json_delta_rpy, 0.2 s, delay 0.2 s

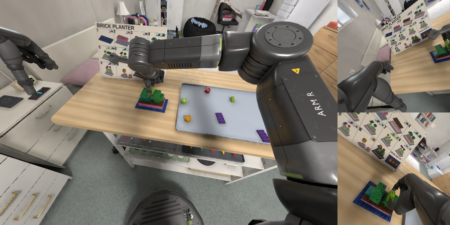R 597 -33 105, 0 0 -100, 93 -37 -1, 14, tips 16 27 124, 16 67 125, 7 46 63, -10 43 56, -22 41 51. L 497 261 262, 0 -1 -100, -100 0 0, 96, tips 15 12 123, 21 -106 124, 4 -106 125, -13 -107 122, -28 -104 102. Base. Head -11 40. Camera 166 -15 447, 62 -15 -77, -20 -98 4

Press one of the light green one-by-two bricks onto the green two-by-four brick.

{"right": {"position": {"x": -0.5, "y": -1.1, "z": -2.4}, "grip": 0.00}}
